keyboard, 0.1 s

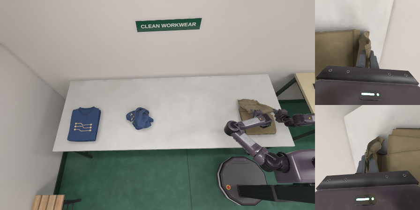R 997 1406 605, -1 62 78, 0 78 -62, 8. L 796 1406 604, -1 62 79, -1 -79 62, 9. Base. Camera 1554, -4 90 44, 100 4 0

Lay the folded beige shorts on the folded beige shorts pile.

R> f3 s7 i1 x3 L> f3 s8 x4
